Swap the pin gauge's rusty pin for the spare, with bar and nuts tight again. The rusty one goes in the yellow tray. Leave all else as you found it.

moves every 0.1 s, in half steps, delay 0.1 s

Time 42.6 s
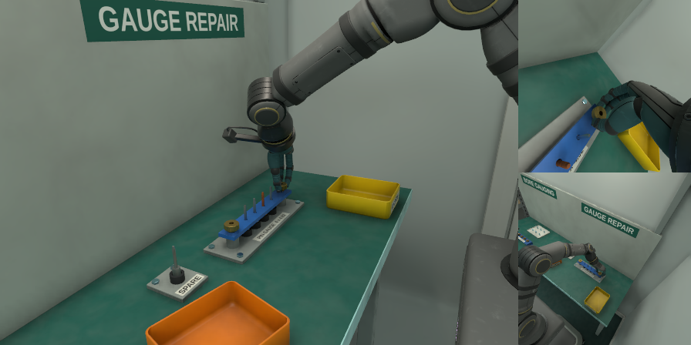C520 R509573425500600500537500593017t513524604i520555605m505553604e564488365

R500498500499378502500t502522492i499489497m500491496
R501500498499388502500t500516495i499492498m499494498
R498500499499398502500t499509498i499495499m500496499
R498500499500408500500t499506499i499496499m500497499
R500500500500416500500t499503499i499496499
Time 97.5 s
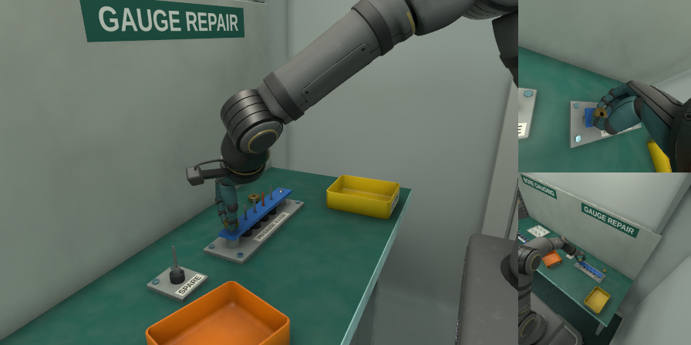C520 R486573385500600500459500591017t515525604i520554604m504555604e564487358

R501498503500380500500t497515495i499496499m500494498
R501500503500388500500t496510497i499497499m500496498e542494567
R500500504499396502500t497506499i499498500m500496499
R500502504497400501500
R498500504497392501500t500512497i499495499m500492498
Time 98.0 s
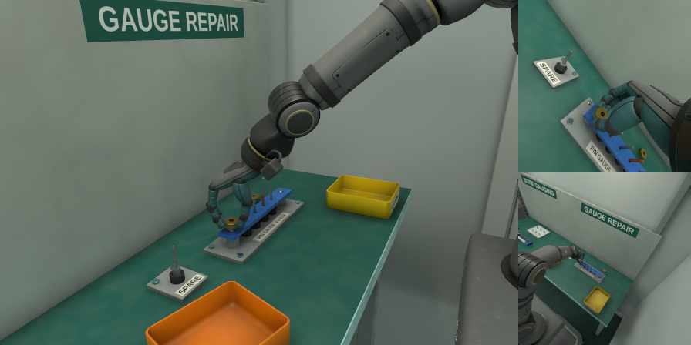C520 R486573385502600501406501534019t512524604i520555605m505557605e576483369

R497496505496380503500t501518493i499492497m500490496
R496492507496372503500t502517495i499493498
R497490510495370502500
R496492507495370502500t503523492i499492498m500488496
R497496505496368500500m500489497
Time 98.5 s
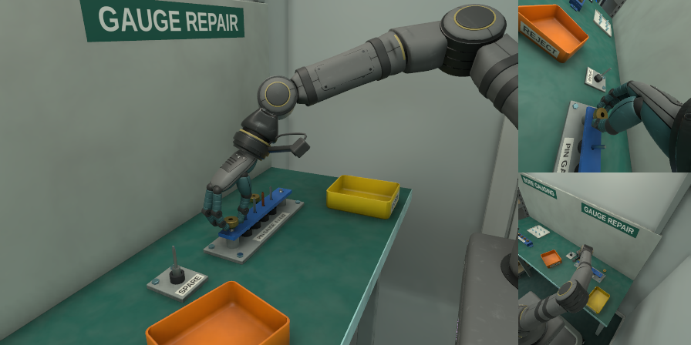C520 R486572385501600502420502440018t512524604i520554605m505556605e582505402

R501500503496368500500t501519494i499493498m500490497
R502500501498376499500t500515495i499494498m500491497
R502496501498412499500t500510497i499496499m500493497
R502494501t500507498i499498499m500494498
Rt500505499i500499500m500495499
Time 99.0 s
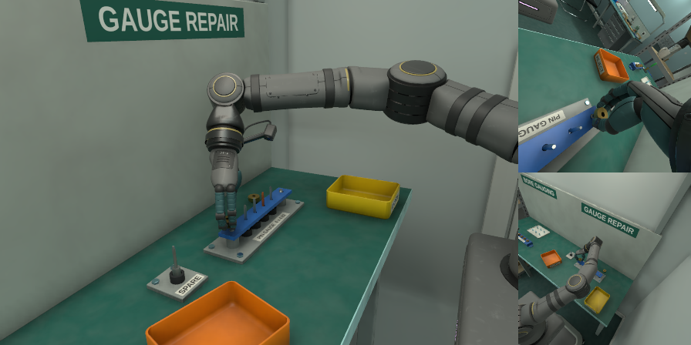C520 R486572386499600500490500401018t512525604i520554605m506557606e563524402

R502496501t500503499i500499500m500496499
Rt501506499m500495498
Rt501506499
hold
R499496502500502500500
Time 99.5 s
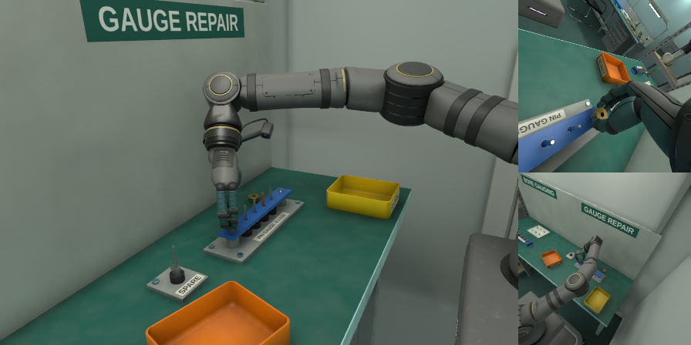C520 R486571386500600500496500400020t512523605i520555605m506556606e561525401

R494490503500514500500
R486486509500530500500
R474494516500554500500e524492515
R464506522500574500500t500506499e532494521
R456516524497588501500t500505499
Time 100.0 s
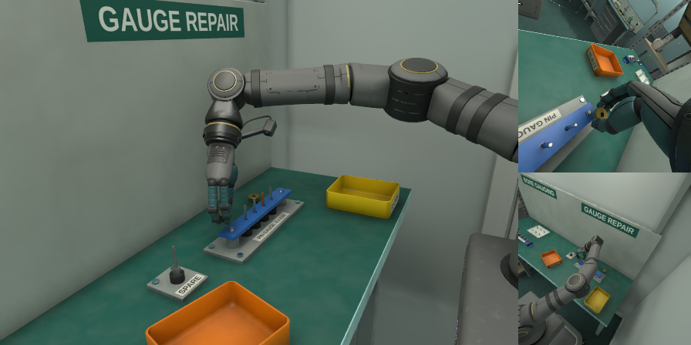C520 R483570388500600501475501403020t512523605i520555605m506556605e563524402

R455520526499594502500t501506499
R455524526499596502500
R458530525500590500500
R469542520499566502500
R483550511499538502500t500505499i500499500m499497499
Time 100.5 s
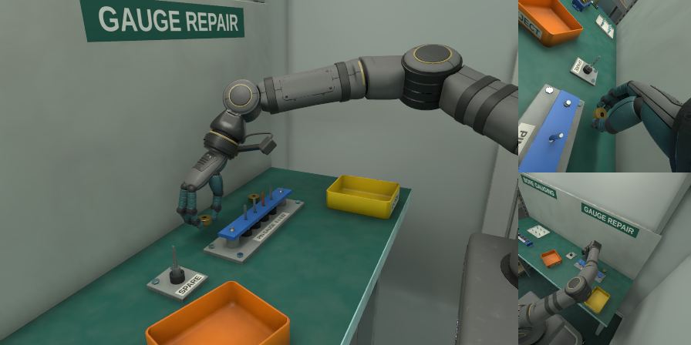C520 R473575393501600500419501441020t513523605i520555605m506556605e569519404

R493546505t500504499
R497534501
Rt500503499i499500499
hold
Rt500505499i500499500
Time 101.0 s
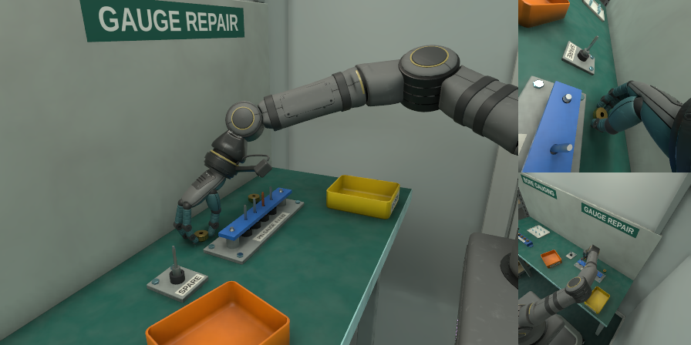C520 R471583394500600500413500450021t513523605i520555605m505556605e569519404

Rt500508498i500497500m500495499
Rt500513497i499495499m500493498
Rt500512497
hold
Rt500510497i500496499
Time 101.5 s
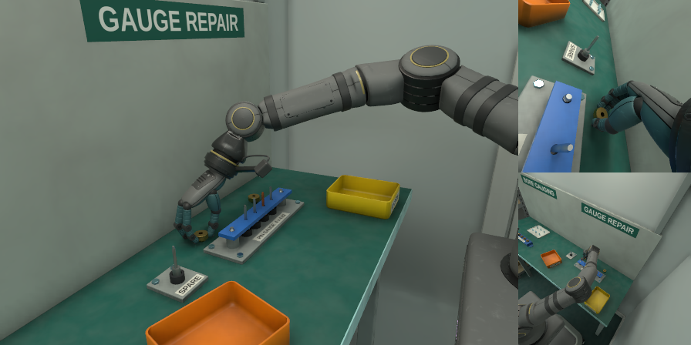C520 R471583394500600500413500450019t513524605i520555605m505556606e569519404

Rt500509498i500497499m500494498
Rt500507498i500498499m500495498
hold
Rt500505499i500499500m500496499
Rt500502500m500499500
Rt500499500i500501500m500501500
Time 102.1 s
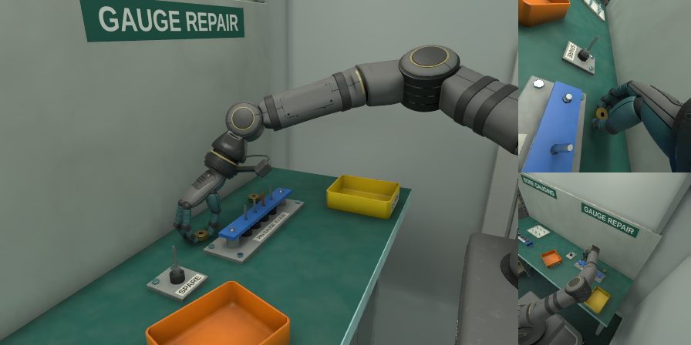C520 R471583394500600500413500450019t513523604i520555605m505556605e569519404

Ri500501500m500501500
Rt500498500i500502500m500502500
Rt500498500i500503500m500503500
Rt500494500i500506500m500505500
Rt500490499i500511500m500509499
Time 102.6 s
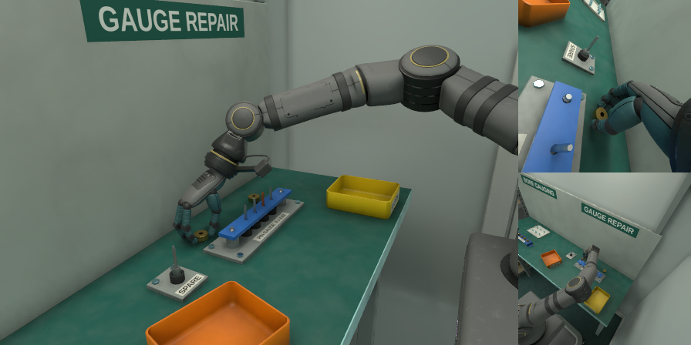C520 R471583394500600500413500450024t513521605i520557605m505559606e569519404

Rt500491499i500509500
Rt500494500
hold
hold
R502496501
R502476501
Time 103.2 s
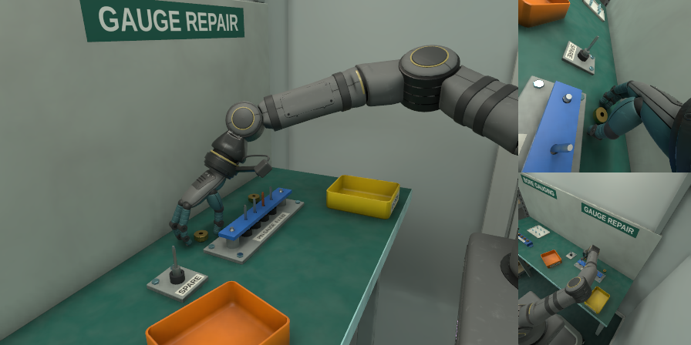C520 R471583394500600500413500450044t512511605i520568605m505568605e569519404

R504450502500504500500
R516422508500520500500
R534410518500540500500
R558422528501566498500e575390465
R575444534501586498500
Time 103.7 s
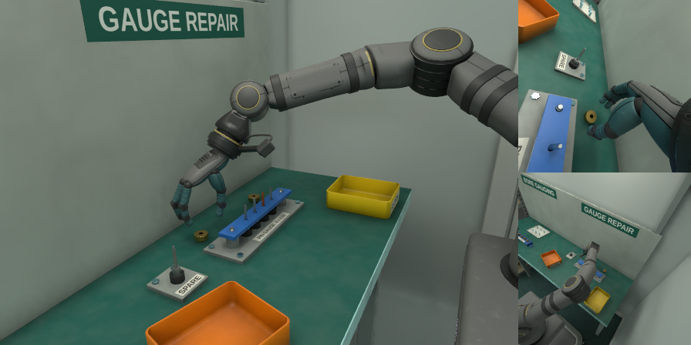C520 R474572395500600500408500460044t512511605i520568605m505568605e574511402

R585468540500598500500
R587486541500600500500
R581512540500596500500
R569532536500584500500
R543548525499556502500
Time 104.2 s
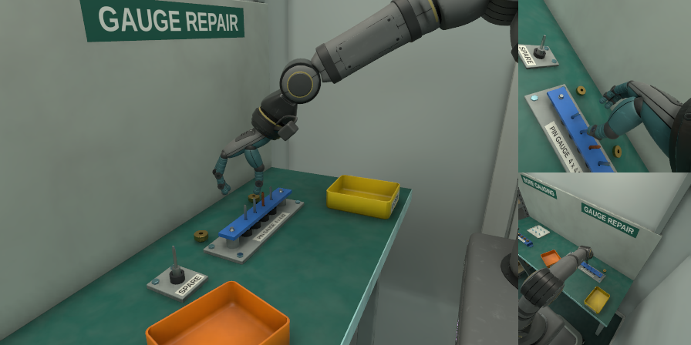C520 R490565402500600500402500521044t512511605i520568605m505568605e586485381

R522554514
R507550504
R502538501
R500520500501500498500
hold
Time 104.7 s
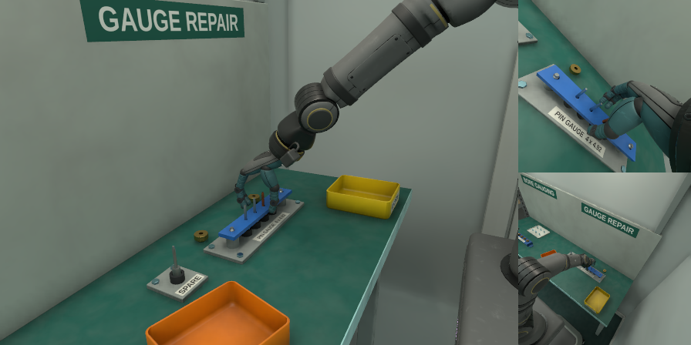C520 R497575406499600500414500550044t512511605i520568605m505568605e581483373

hold
R500500500
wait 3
Rt500506500i500495500m500495500
R498500499
R498500499500502500500i500495500
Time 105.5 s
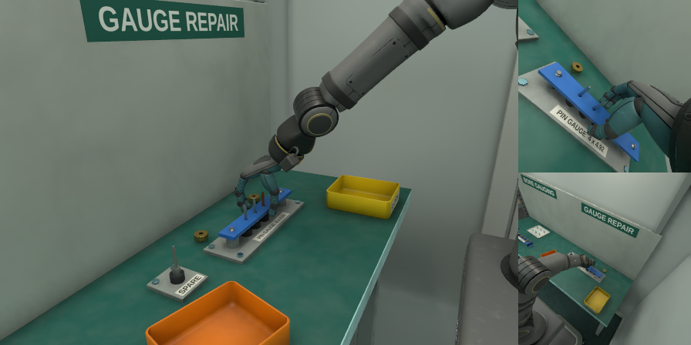C520 R497577406500600500414500550044t512511605i520568605m505568605e580483373

Rt500505500i500495500m500496500
Rt500504500i500495500m501496500
Rt500499500i500495500m501496500
Ri499500500m500496500
Rt500503499i499500500m499500500
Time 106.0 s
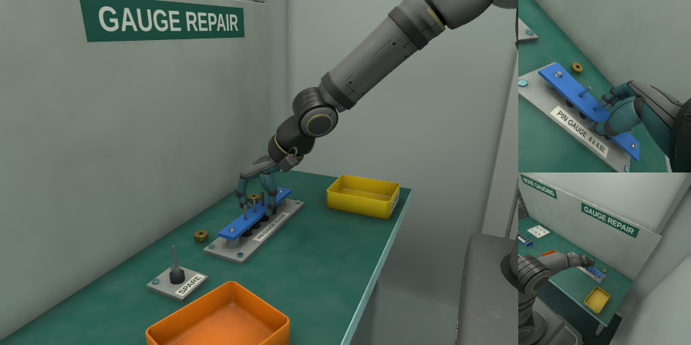C520 R497577406500600500414500551030t512516605i521559605m506560605e580483373

Rt501509499i499498500m500499500
Rt501513498i500495499m500497499
Ri500494499m500495498
Rt501511498i500493499m500493498
R499490502
R500480500
